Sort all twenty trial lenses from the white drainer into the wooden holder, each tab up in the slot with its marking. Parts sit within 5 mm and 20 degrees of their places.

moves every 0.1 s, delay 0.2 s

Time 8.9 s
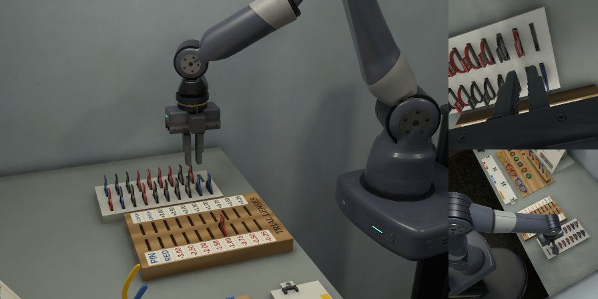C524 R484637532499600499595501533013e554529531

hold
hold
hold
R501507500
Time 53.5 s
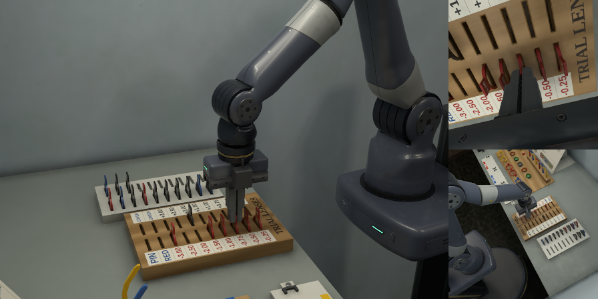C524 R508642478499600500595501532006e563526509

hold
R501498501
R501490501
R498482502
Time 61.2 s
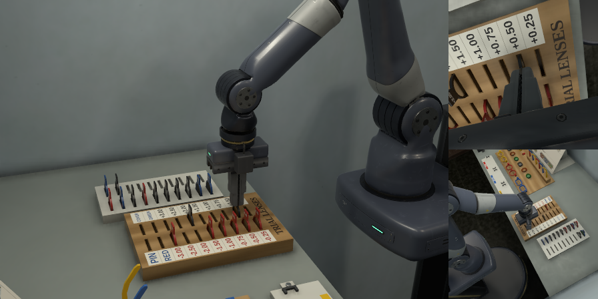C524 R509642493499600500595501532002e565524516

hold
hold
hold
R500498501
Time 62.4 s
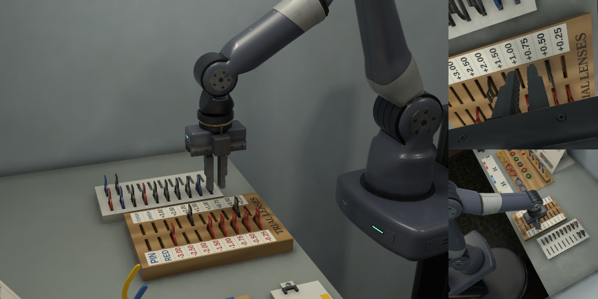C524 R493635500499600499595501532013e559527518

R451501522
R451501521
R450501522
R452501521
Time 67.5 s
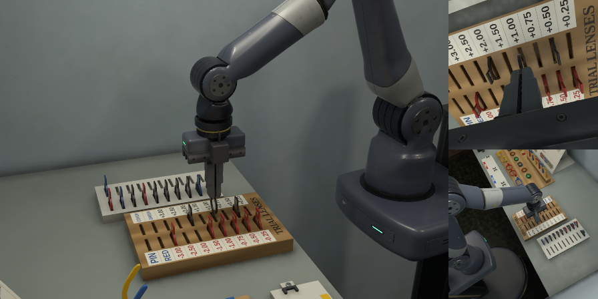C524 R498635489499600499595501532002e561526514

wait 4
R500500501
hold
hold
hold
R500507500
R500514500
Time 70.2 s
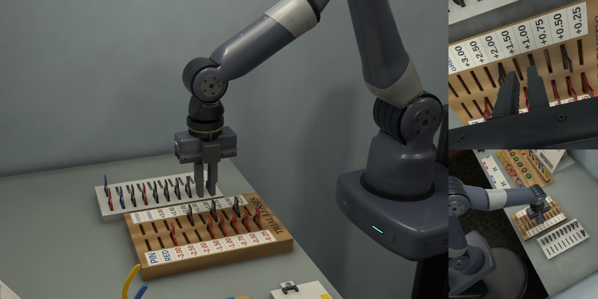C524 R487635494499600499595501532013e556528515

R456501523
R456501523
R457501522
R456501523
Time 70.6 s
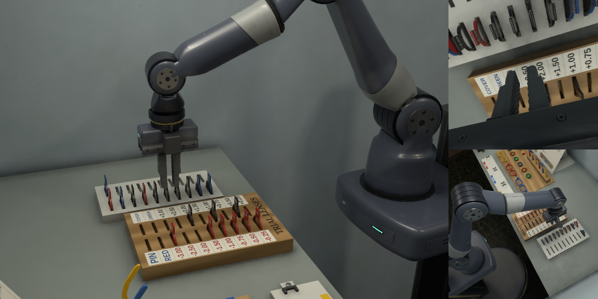C524 R470635502499600499595501532013e544537518

R455501523
R456501522
R456501522
R463502519
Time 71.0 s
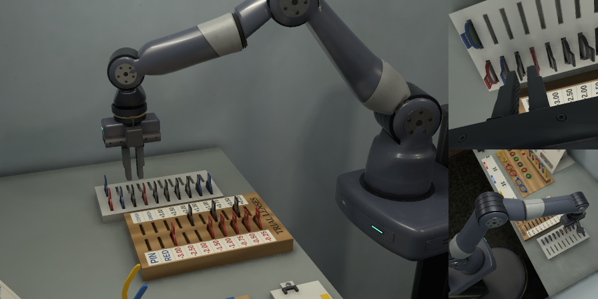C524 R451636512500600499595501532013e530549522

R474505514
R486505508501500501500
hold
R500500500
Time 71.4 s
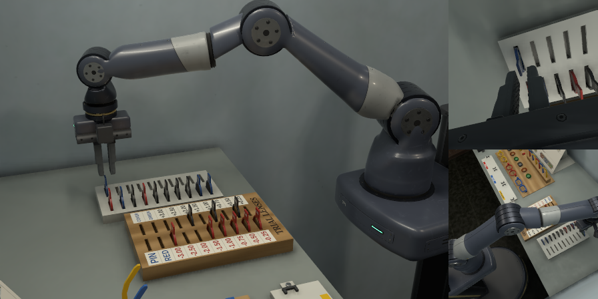C524 R438638519499600500595501532013e521562524

hold
hold
R501506500
R501513500
R500512500
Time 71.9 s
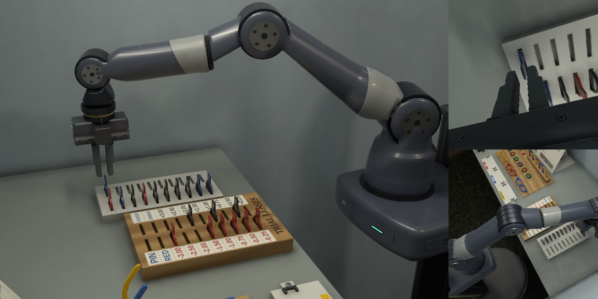C524 R438638519499600500595501532013e521562524

R501506500499500500500
R501502500
hold
hold
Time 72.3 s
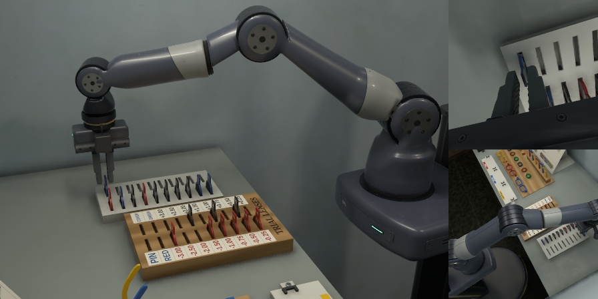C524 R438643518499600500595501532013e521563524

R501499500500500500487
hold
hold
hold
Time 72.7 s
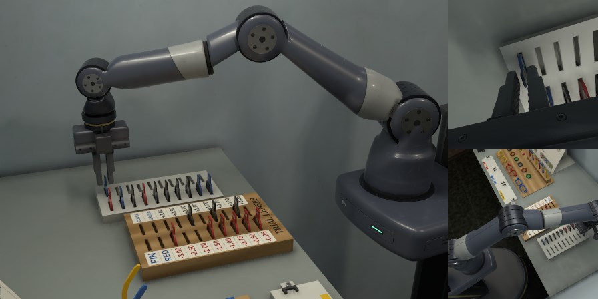C524 R438643518499600500595501532004e520564524

R501497500
R501488500
R501478500
R501469500
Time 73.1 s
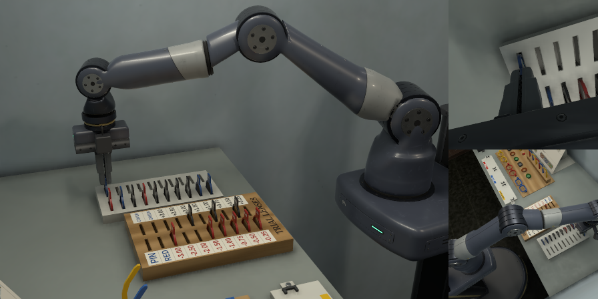C524 R438642518499600500595501532002e521563524

R504465496
R512469485
R522478474
R528488467
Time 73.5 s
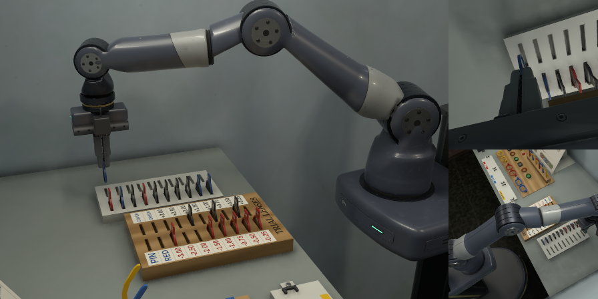C524 R439629517499600500595501532002e524557523

R529495464
R530499463
R530500463
R531499463
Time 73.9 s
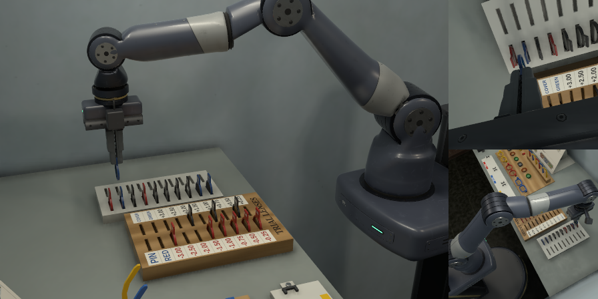C524 R451625502499600500595501532002e534546516

R530499464
R528504467
R524511472
R515520483
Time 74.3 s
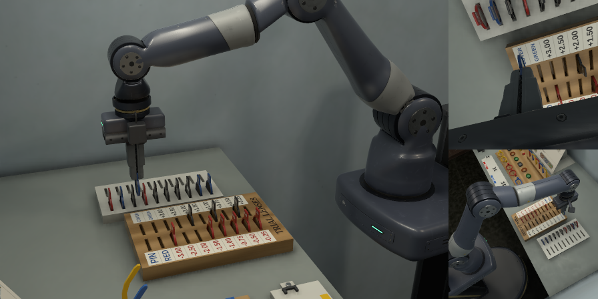C524 R465626484499600500595501532002e542540510

R507526492
R503518498
hold
hold
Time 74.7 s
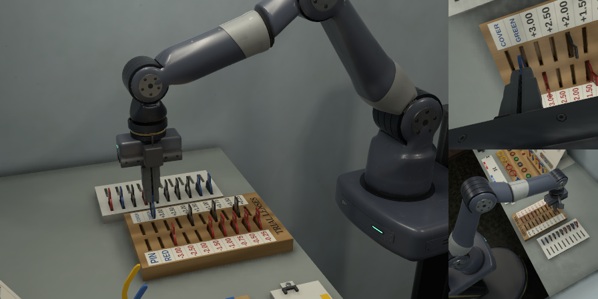C524 R469635479499600500595501532002e541541507

hold
R501507501
R501514501
R501516501
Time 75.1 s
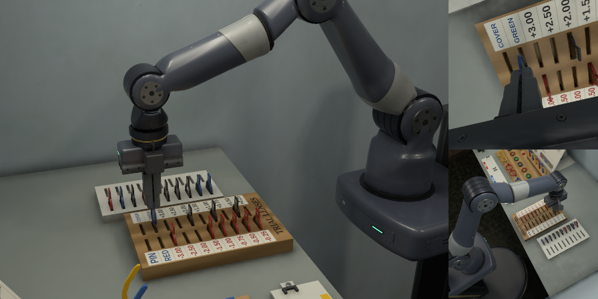C524 R469635479499600499595501532002e541542507

R501512501
R500507501
R500501501
hold
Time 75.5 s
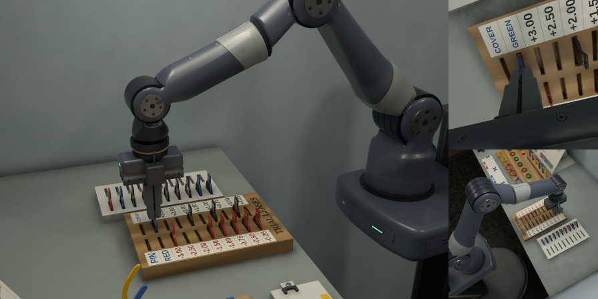C524 R469641479499600499595501532002e539543506

hold
R501499501500500500511
hold
hold
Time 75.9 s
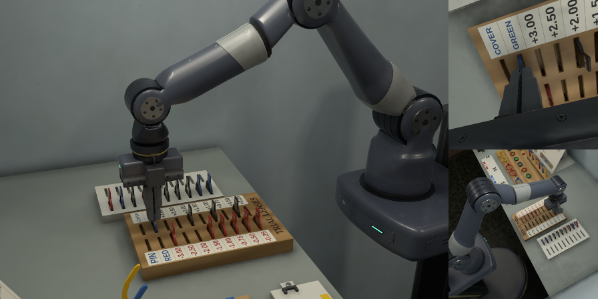C524 R469641479499600499595501532002e539543506

hold
R501498500
R501490500
R502482502
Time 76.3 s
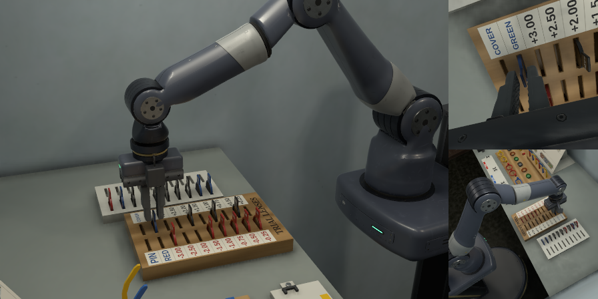C524 R469641479499600500595501532013e539543506

R508483513
R515490525
R520495533
R522499536
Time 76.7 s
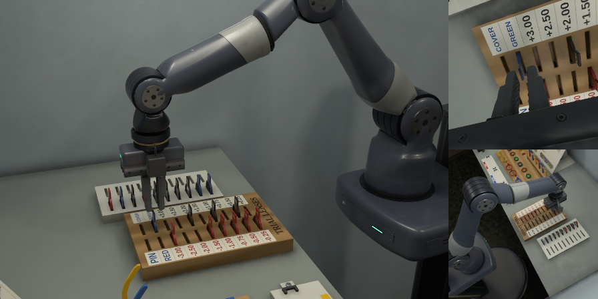C524 R471636483499600500595501532013e544538510

R523500538
R523500538
R523500536
R523500537
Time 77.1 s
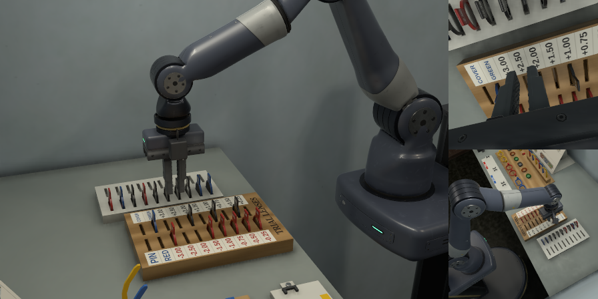C524 R480635498499600499595501532013e551531518

R523500537
R522501536
R517505528
R512508519501500500500
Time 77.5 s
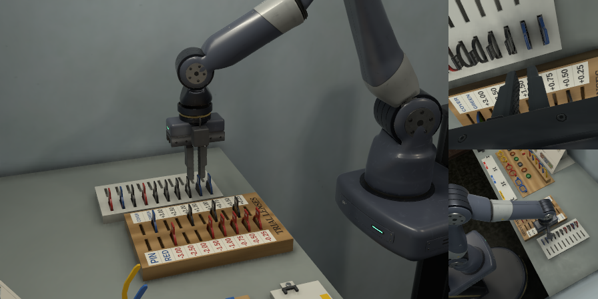C524 R490636514499600499595501532013e559526525

R506505509
R502501503
hold
hold
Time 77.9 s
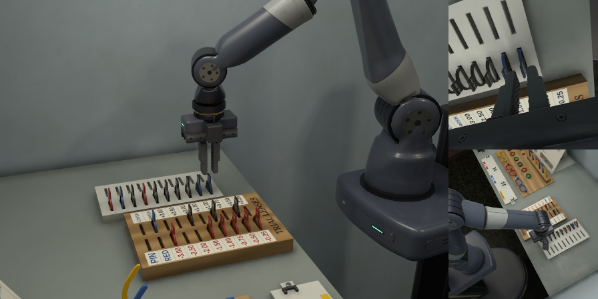C524 R494638521499600500595501532013e560525526

hold
R500507500
R500514501
R500512501
R500506500
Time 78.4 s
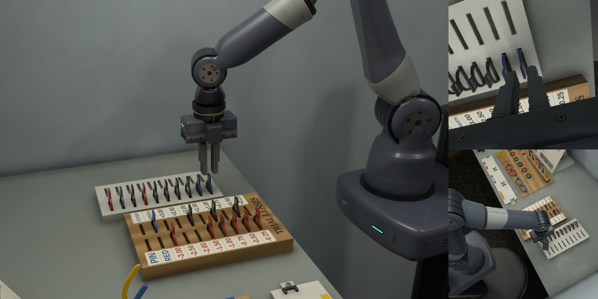C524 R494640521499600500595501532013e558527526

R501502500
hold
hold
R500500500499500500487
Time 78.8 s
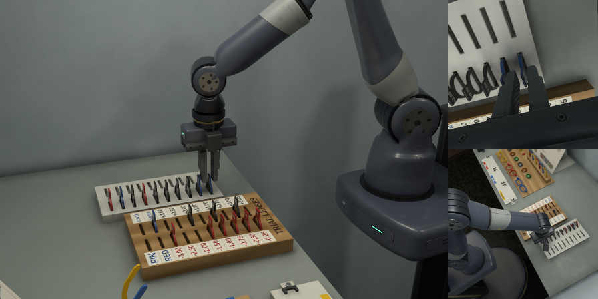C524 R494643521499600500595501532013e557527526

hold
hold
hold
R501497501
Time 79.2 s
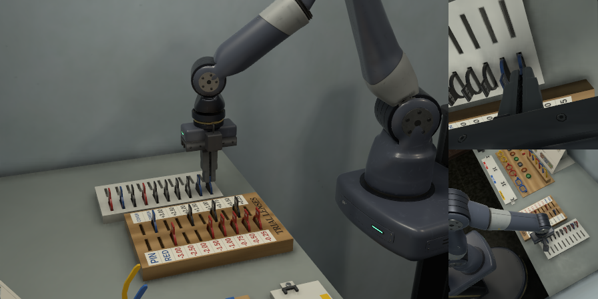C524 R494643521499600499595501532002e556527526

R501488500
R500478500
R499470499
R497466496
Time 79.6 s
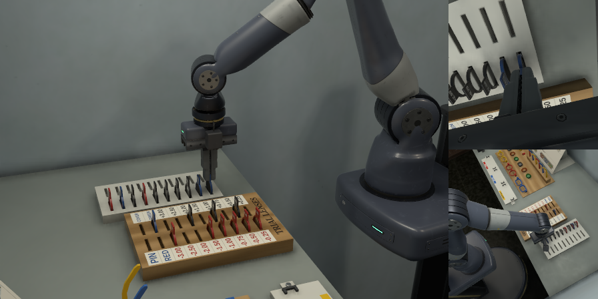C524 R494640521499600499595501532002e559526527

R489469485
R481479473
R474489463
R471497459
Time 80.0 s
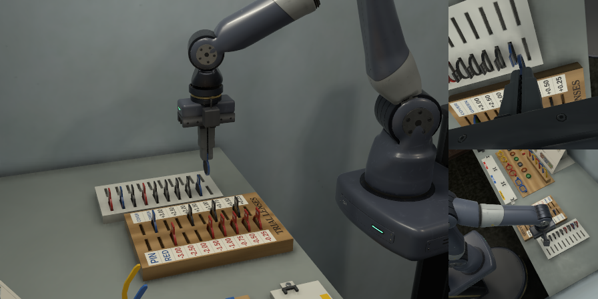C524 R491626517499600499595501532002e562524525

R470500457
R469500456
R470500457
R471501458
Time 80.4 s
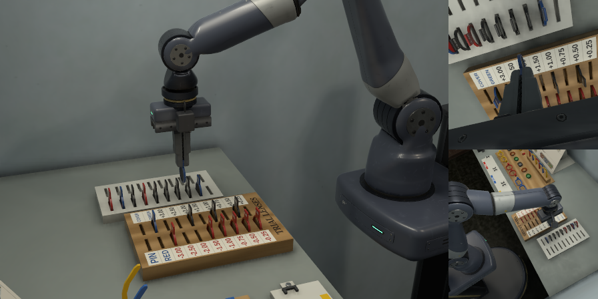C524 R478625498499600500595501532002e551532516

R474506463
R479512470
R488521482
R495526492
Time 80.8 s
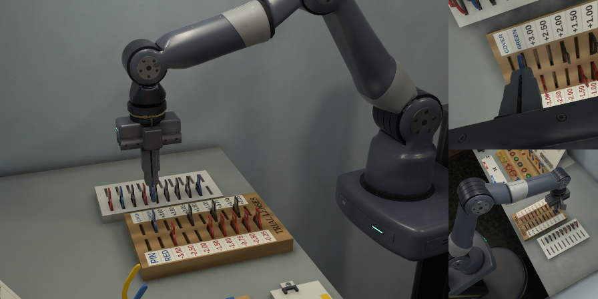C524 R466627481500600500595501532002e540542508

R499518498
hold
hold
hold
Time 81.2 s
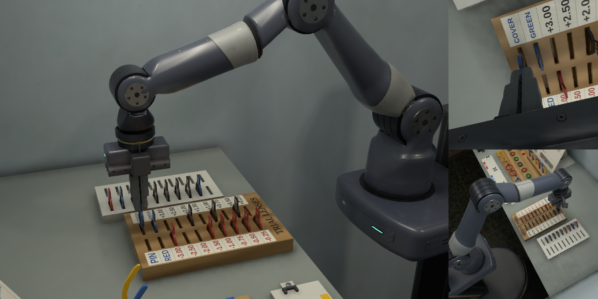C524 R463635477499600499595501532002e537546506

R501506501
R501513501
R501515501
R501512501
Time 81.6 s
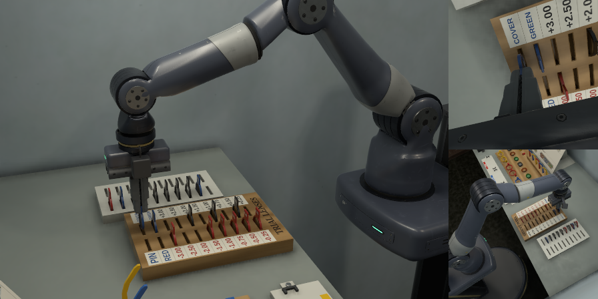C524 R463638477499600499595501532002e537546505

R501506501
hold
hold
hold
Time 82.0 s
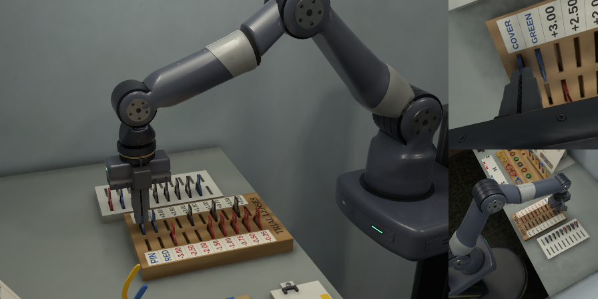C524 R464641477499600499595501532002e536547505

R500499501501500500511
hold
hold
hold
R501498500
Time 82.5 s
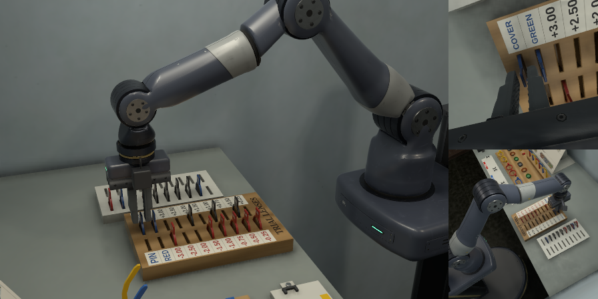C524 R463641477499600500595501532013e536548505

R501490500
R502482503
R508483513
R515490525
R520495533
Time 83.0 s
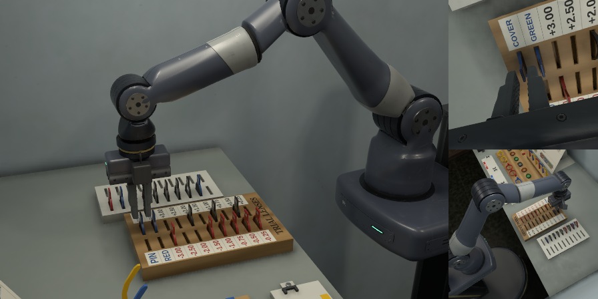C524 R464637478499600500595501532013e538544507

R522499536
R523500537
R523500538
R523500537
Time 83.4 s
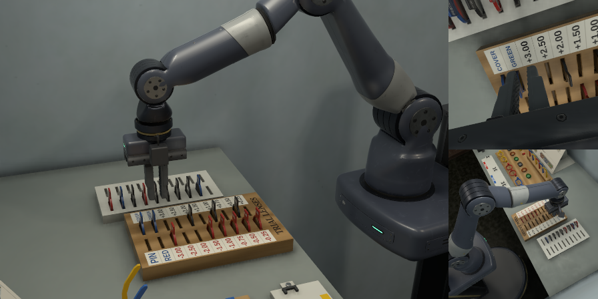C524 R472635492499600500595501532013e545536514

R523501537
R523500537
R521501535
R517503527
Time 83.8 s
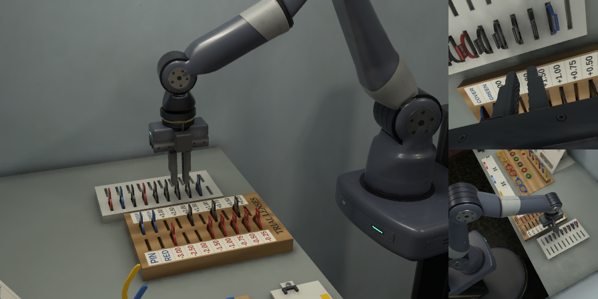C524 R482636509499600500595501532013e553530522

R512505518
R506504510
hold
hold
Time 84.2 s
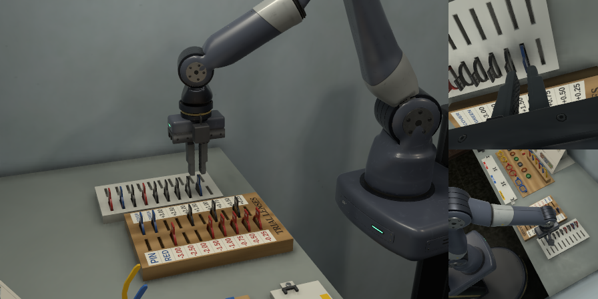C524 R489638519499600500595501532013e556528526

hold
R500508500
R500515500499500500500
R501513500
R501506500
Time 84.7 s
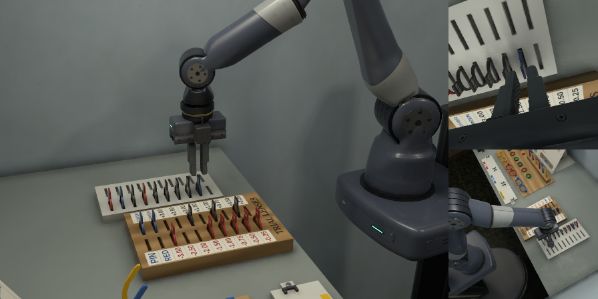C524 R488640519499600500595501532013e554529525

hold
hold
R500500501500500500487
hold
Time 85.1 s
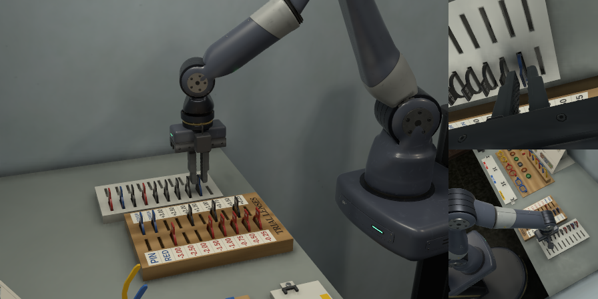C524 R489643519499600499595501532013e553529525

hold
R501499500
R501497500
R501489500
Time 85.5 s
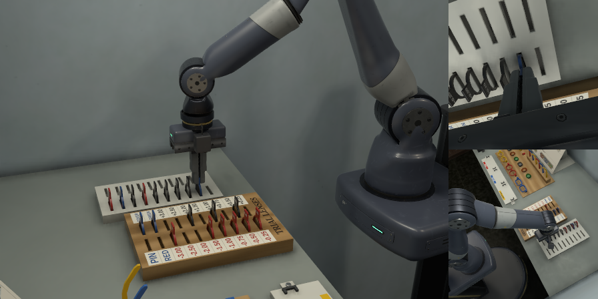C524 R488643519499600499595501532002e553529525

R500478500
R499469499
R498466495
R494470483
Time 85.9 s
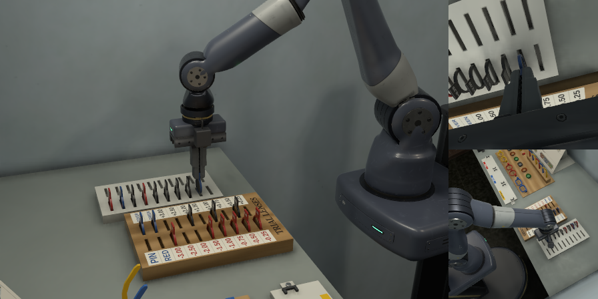C524 R488637519499600499595501532002e557527526

R489478470
R485489461
R484497458
R484500457
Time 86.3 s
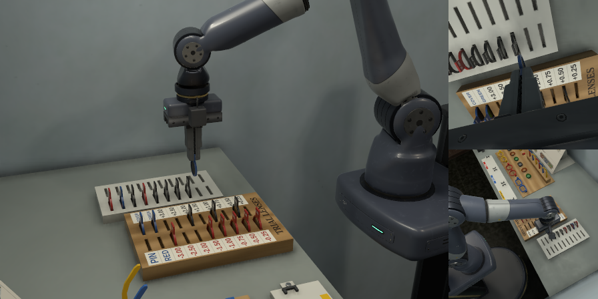C524 R485625510499600500595501532002e558527522

R485500458
R485500457
R484500458
R484500459
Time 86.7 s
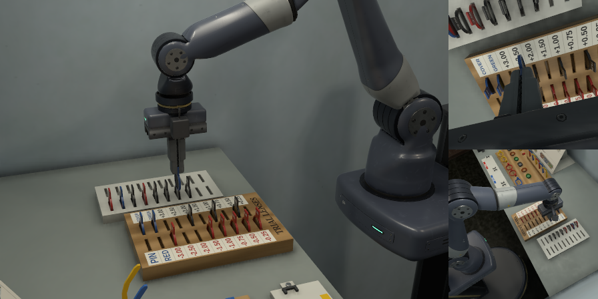C524 R478625491499600500595501532002e551532513

R485501459
R486505461
R488512466
R492521480
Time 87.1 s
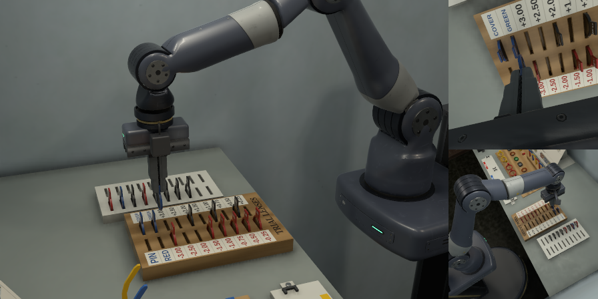C524 R471626472499600500595501532002e543541504

R497525492
R500517498
hold
hold
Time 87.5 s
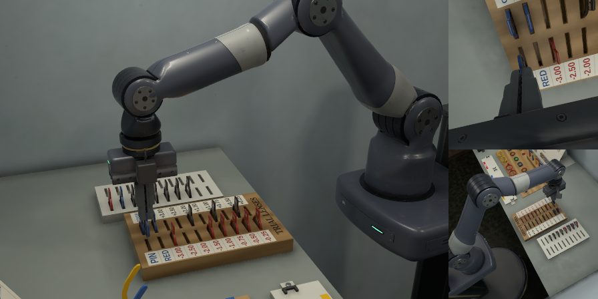C524 R468635464500600499595501532002e539546500

hold
R501506502
R501513502501500500500
R500515501
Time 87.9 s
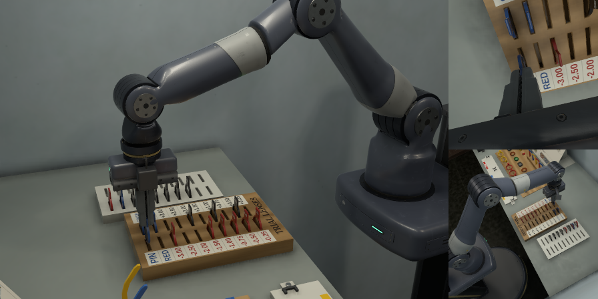C524 R468636465499600499595501532002e539547500

R500511500
R501506501
hold
hold
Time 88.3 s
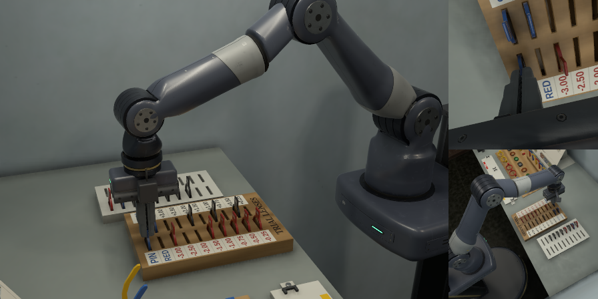C524 R468641465499600500595501532002e538549499

hold
hold
hold
R501499501
hold
hold
R501499501500500500511
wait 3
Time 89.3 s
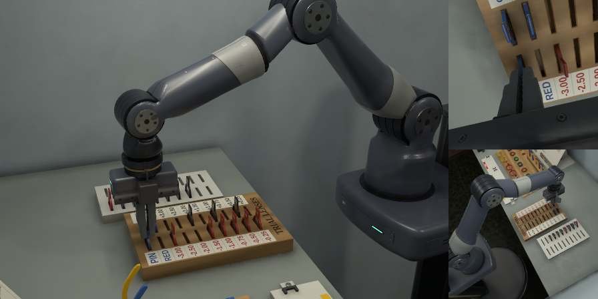C524 R468642465499600500595501532012e538549499

R501494501
R501484501
R503481508
R507487521
